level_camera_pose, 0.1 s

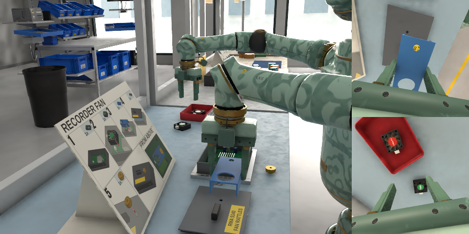R 43 351 1397, 0 100 -1, 75 -1 -67, 68. L 105 346 683, -1 100 1, 96 1 -29, 57. Camera 1350, -1 30 95, 100 3 0
R511588599500600499575499433068 L526586421499600501596501471057

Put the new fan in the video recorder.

R506591589501600499571499430068 L526586421499600501596501471051
